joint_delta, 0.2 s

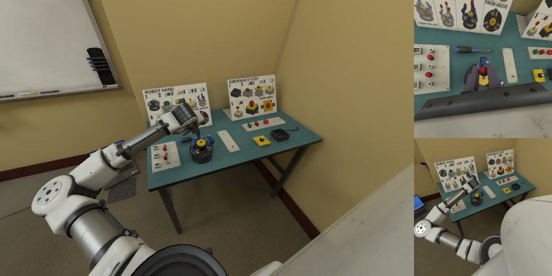R joints -39 87 75 121 -61 -77 92, 759 -216 1055, 60 -35 -72, -3 -91 41, 19. Torso joints 652. Base. Head -26 41. Camera 246 -37 1452, 68 -33 -65, -44 -90 0

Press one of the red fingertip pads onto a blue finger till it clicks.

R516548538501509515643481 T502 E501500
